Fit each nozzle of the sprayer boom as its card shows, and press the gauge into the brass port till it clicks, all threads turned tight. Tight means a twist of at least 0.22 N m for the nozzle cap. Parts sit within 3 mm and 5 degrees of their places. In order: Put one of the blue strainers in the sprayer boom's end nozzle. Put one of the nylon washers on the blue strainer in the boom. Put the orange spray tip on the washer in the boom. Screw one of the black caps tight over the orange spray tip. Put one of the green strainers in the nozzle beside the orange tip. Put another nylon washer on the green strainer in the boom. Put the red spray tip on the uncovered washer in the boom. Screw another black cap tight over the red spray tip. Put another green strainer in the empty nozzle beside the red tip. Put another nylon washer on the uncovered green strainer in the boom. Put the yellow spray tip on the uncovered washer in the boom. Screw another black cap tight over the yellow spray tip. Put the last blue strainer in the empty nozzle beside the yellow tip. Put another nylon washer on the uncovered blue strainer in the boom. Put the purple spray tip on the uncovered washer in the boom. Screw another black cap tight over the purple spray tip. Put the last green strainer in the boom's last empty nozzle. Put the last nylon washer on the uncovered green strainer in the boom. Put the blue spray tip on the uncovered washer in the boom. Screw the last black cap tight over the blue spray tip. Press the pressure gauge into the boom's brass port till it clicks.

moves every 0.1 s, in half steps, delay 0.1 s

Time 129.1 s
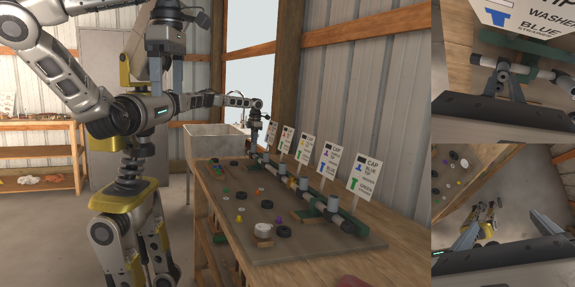C513 R474508404500600500480500402110e407474389 L553589636500600500523500403024e486527611

hold
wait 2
L500500500500500500511
hold
hold
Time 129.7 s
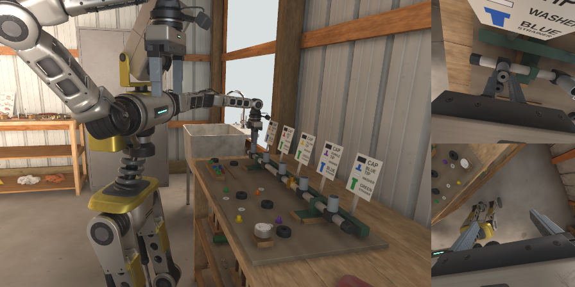C513 R474508404500600500480500402110e407474389 L553589636500600500523500403035e486527611

hold
L499492496
L500476486
L497472461
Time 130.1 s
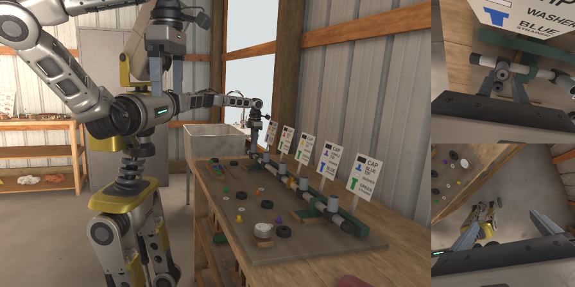C513 R474508404500600500480500402110e407474389 L553587635500600500523500403035e485527611

L495480427
L493490404
L493498394
L492502393
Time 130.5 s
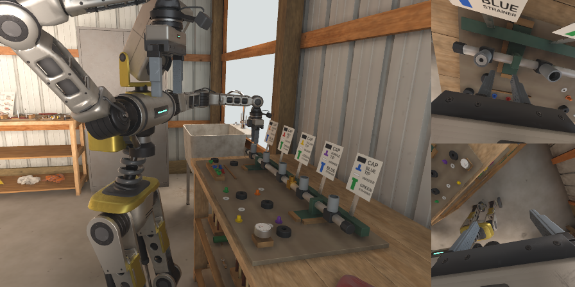C513 R474508404500600500480500402110e407474389 L552584616501600501523500403035e480527614

L491506391
L491508391498500501500
L491510391e517494490
L492510393e524490485
